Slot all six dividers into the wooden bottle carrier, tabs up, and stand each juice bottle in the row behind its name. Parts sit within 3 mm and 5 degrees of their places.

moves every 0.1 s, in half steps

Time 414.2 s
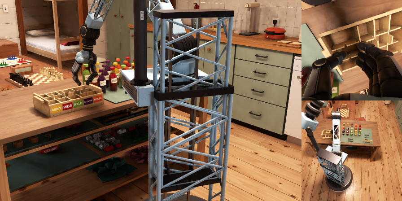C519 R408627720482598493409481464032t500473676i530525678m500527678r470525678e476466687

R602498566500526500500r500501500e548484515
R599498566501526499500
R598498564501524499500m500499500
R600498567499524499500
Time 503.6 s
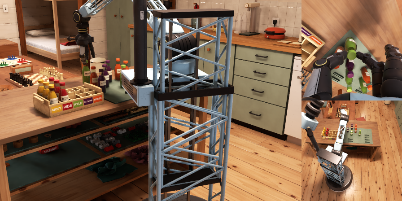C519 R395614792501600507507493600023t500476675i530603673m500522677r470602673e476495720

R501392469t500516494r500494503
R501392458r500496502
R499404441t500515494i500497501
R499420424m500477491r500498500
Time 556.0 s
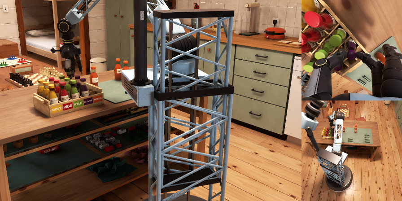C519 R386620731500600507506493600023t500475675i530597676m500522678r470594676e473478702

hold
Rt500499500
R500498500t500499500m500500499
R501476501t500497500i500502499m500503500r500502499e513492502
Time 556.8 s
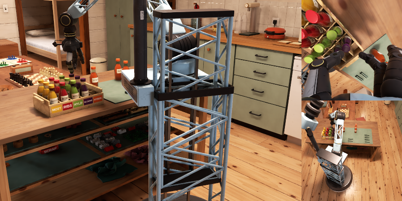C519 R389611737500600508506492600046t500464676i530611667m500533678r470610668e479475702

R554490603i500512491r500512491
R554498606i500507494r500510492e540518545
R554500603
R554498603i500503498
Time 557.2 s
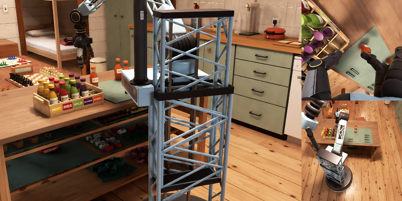C519 R400610759501600507506493600054t500460676i530623658m500538678r470623658e488478711

R550498596
R541498580r500501499
R531498559
R516498531i500501499
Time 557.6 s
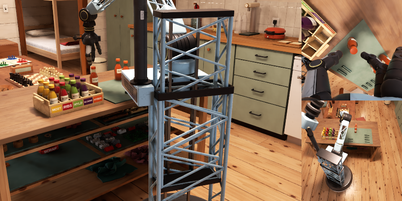C519 R409609775500600507506493600055t500460676i530624658m500538678r470624657e493481716

hold
hold
hold
R501514499t500501500m500499500
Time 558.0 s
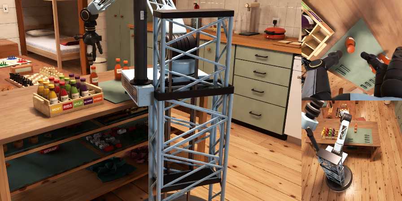C519 R410609777500600507506493600055t500460676i530623658m500538678r470625657e493481717

R501528499t500505500m500495500
R501542499t500508500m500492500
R499542499500502500500t500511500m500489500e494522517
R499536499t500512500m500489500e495520515
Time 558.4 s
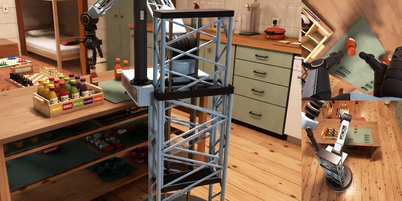C519 R410616776501600507506493600042t500466676i530623658m500531678r470625657e491485719

R500526500500500500500t500511500m500489500
R500512500t500504499i500500499m500493498r500499501
Rt500500501i500501499m500501500r500501500
Rt500504499m500493498r500499501
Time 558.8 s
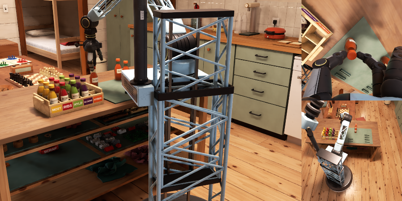C519 R410620776501600507506493600026t500474676i530622659m500523677r470624657e491486720

Rt500512496i500499500m500482494r500494505
Rt500520492i500496503m500471488r500492507
Rt500520492i500492506m500470487r500492507
Ri500494505m500472488r500494504
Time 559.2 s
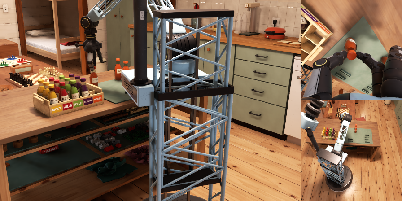C519 R410620776501600507506493600023t500476675i530614666m500521677r470615665e491486720

Ri500496503r500494504
Rt500518493i500498501m500473489r500495504
R501496499m500474489r500492505
R501482499
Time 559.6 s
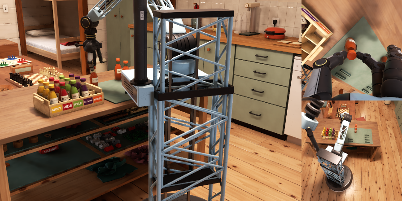C519 R410620776501600507506493600022t500476675i530608670m500521677r470609670e491486720

R502462496t500517494i500496502r500496502
R505436479i500494503m500475490r500497502
R507418458i500494503r500496502
R510412432i500494503
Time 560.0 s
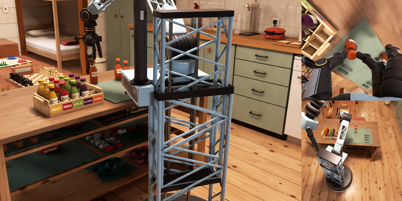C519 R410607771500600507506493600023t500476675i530603673m500521677r470602674e494479715

R513418418i500494503r500498501
R516434404i500494503r500498501e530436436
R516446399
R518460391t500516494i500496501m500476490
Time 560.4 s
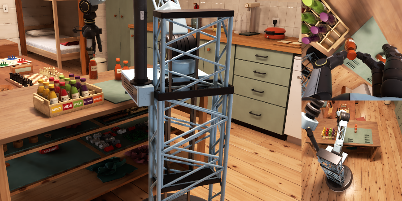C519 R414594751500600508506492599023t500476675i530597676m500521677r470599675e500465701

R517466387
R517472384m500477491r500499500
R520476387t500515495e521460433
R518492394r500499500
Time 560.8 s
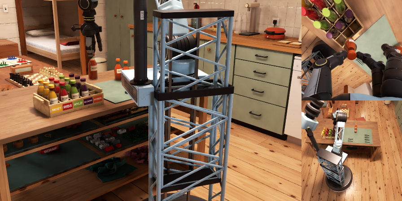C519 R418589728500600508506492599023t500476675i530594676m500522677r470598675e504455685

R516512407r500497501
R508534439
R503544475
R500532497
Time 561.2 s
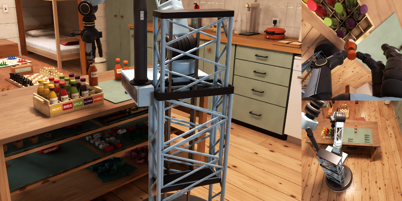C519 R419596717501600507506493600023t500476675i530594676m500521677r470595676e503453680

Rt500515495m500479492
Rt500514495r500499500
hold
R501500501m500480492
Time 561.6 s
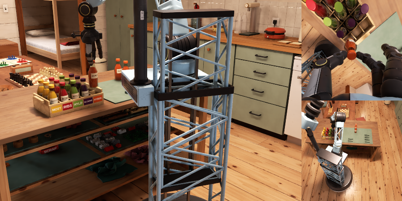C519 R419597717501600507506493600023t500476676i530594676m500521677r470594676e502454681

R500510503
R500520503
R499536501
R500546500
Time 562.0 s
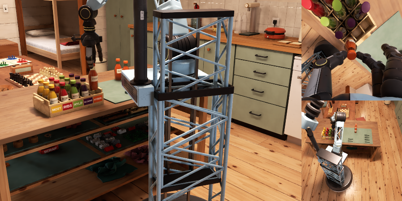C519 R419603718501600507506493600023t500476676i530594676m500522677r470594676e500455684

R500552500
R500552500e478522532
R501550499e480522528
R501542499
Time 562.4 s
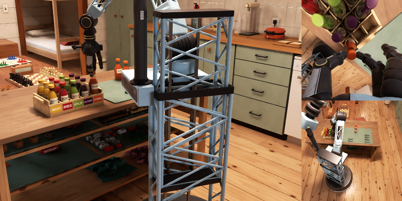C519 R419614718501600507506493600023t500476676i530594676m500522677r470594676e495460690

R501532499
R500522500
R500514500
R500506500
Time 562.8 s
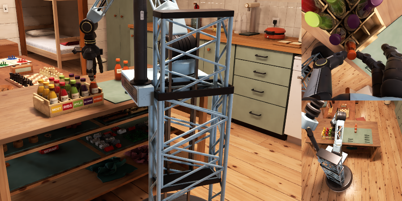C519 R419619718501600507506493600023t500476676i530594676m500522677r470594676e492462692

R500502500
hold
R500500500
hold
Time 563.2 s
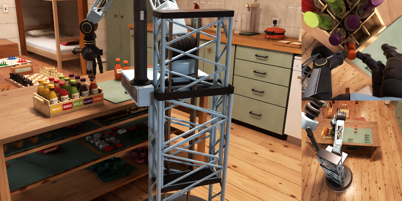C519 R419619718501600507506493600023t500476676i530594676m500522677r470594676e492463692

hold
hold
R503504500t500507498m500490497
R503510500t500500499m500499500
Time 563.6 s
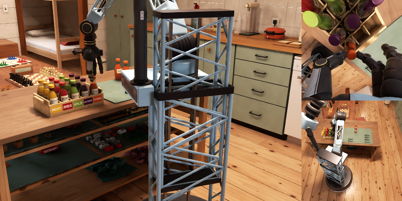C519 R419620718501600507506493600023t500475676i530594676m500522677r470594676e491463692

Rt500499500m500501500
hold
Rt500499500m500501500
R500496500t500499500i500502499m500501500r500502499
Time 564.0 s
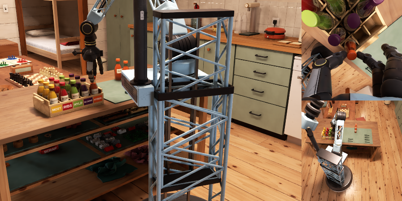C519 R419621718501600507506493600027t500474676i530594676m500524678r470594676e491463693

R501476501t500495500i500506498m500505500r500506498
R503456509t500490500i500517491m500509500r500515492
R509446536t500488500i500520489m500511500r500517491
R514452567t500490500i500519488m500510500r500516490
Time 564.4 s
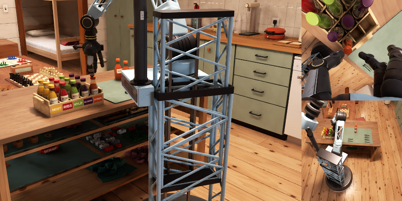C519 R420612722501600508506492600045t500464676i530611667m500533678r470609669e495460690

R521472594i500514490m500507500r500515489e536508535
R523490608i500510492r500512491
R523500614r500509493
R522500612r500505496
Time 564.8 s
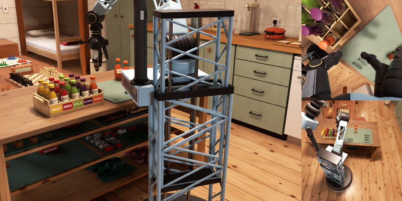C519 R424610744501600507506493600055t500460676i530623658m500538678r470624658e501463699

R523500611
R526500611i500501499e520532550
R524500612e521536551
R523498611
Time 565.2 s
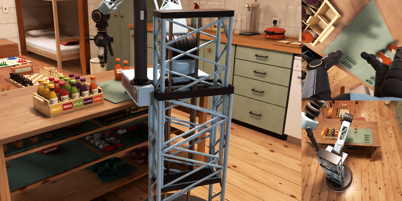C519 R429610767501600506506494600055t500460676i530624657m500538678r470624658e505470709

R523498611
R523500611
R523500611
R523500611e512550550
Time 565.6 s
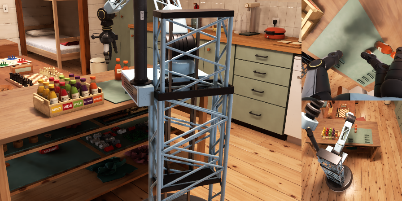C519 R434609790501600506506494600055t500460676i530624657m500538678r470624658e507479719

R524500612e513552551
R524500612e507556548
R523498611e502556545
R522500609e499562545
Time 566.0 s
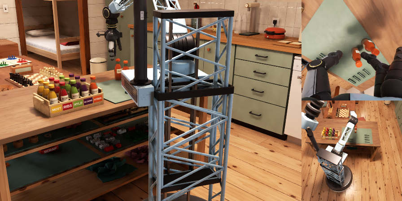C519 R438609813501600506506494600055t500460676i530624657m500538678r470624658e509491730

R523500608
R522502601
R517500581
R511500558
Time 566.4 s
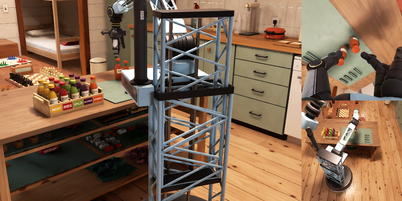C519 R442609832500600506506494600055t500460676i530625657m500538678r470624658e508504738

R506498533
hold
hold
hold
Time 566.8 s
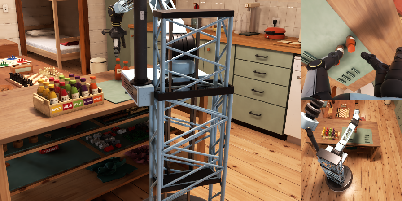C519 R443609835500600507506493600055t500460676i530625657m500538678r470624658e507507740

R499514501t500501500m500499500
R499528501t500505500m500495500
R497542503t500508500m500492500
R499544501t500511500m500489500
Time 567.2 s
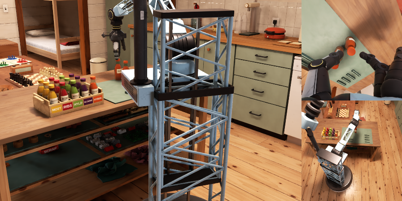C519 R443615836500600507506493600045t500465676i530625657m500533678r470624658e506509741

R499536499t500512500m500488500
R499526499t500511500m500489500
R500512500t500505499i500498501m500492498r500499500
Rt500501500i500500499m500499500r500501499
